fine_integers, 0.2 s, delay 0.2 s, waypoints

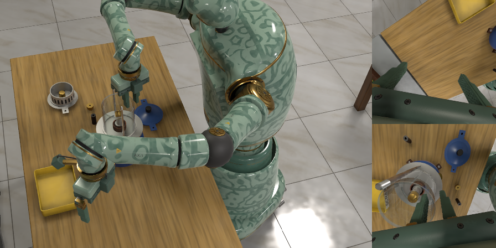R 441 33 209, -1 -1 -100, -93 -38 1, 25. L 607 419 289, -1 -1 -100, -66 -75 2, 110. Base. Camera 636 1118 1361, -22 -62 -75, -96 28 5
44062,3342,20933,25980,-17477,15,2484,60657,41942,28856,29262,-10993,-52,11000,0,0,0

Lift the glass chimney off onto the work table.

44062,3342,20733,26059,-17384,-20,0,60701,41842,28767,29263,-10993,-53,11000,8,-36,-1
